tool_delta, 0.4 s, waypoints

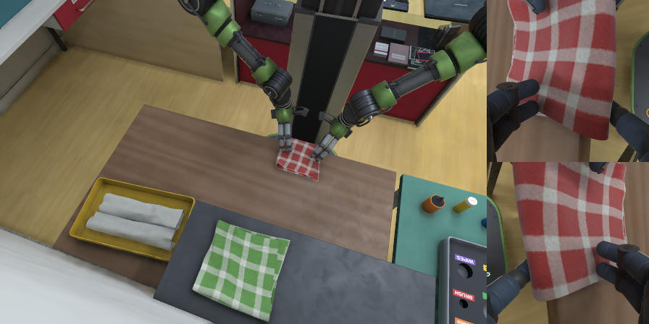R 140 898 562, 14 73 -67, -26 -63 -74, 54, tips 0 -36 145, 12 36 146, -12 35 147. L 241 897 527, -55 72 -42, 26 63 73, 55, tips 0 36 146, 12 -36 147, -12 -36 146. Base. Camera 902, -2 88 48, 100 2 0

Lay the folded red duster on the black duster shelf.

R502503494500500500455t500524495i500479497m500480496 L501497494500500500474t500482496i500515498m500514498 B500500500
